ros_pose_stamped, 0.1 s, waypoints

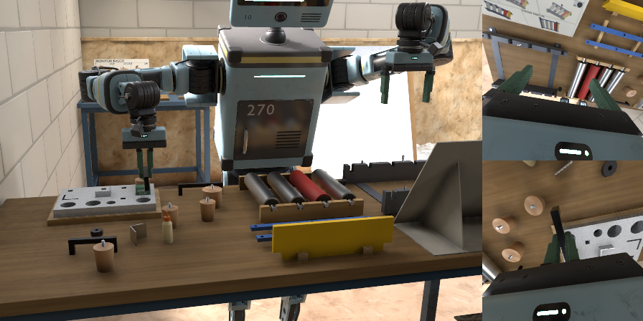R 407 -440 986, 0 0 -100, 3 -100 0, 11. L 500 244 1185, 0 1 -100, 0 -100 -1, 110. Base. Camera 1656 -442 1363, -94 20 -27, 20 98 1
right_pose: {position: {x: 0.4065, y: -0.4403, z: 0.9865}, orientation: {x: 1.000, y: 0.016, z: 0.002, w: 0.002}}
right_gripper: {position: 0.0112}
left_pose: {position: {x: 0.4998, y: 0.2435, z: 1.1846}, orientation: {x: -1.000, y: 0.000, z: 0.002, w: 0.004}}
left_gripper: {position: 0.1100}
base: {forward: 0.0000, left: 0.0000, turn_left: 0.000}

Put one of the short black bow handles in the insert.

right_pose: {position: {x: 0.3766, y: -0.4620, z: 0.9869}, orientation: {x: 1.000, y: 0.023, z: -0.004, w: -0.003}}
right_gripper: {position: 0.0076}
left_pose: {position: {x: 0.4998, y: 0.2442, z: 1.1853}, orientation: {x: -1.000, y: 0.000, z: 0.000, w: 0.000}}
base: {forward: -0.0003, left: -0.0001, turn_left: 0.000}
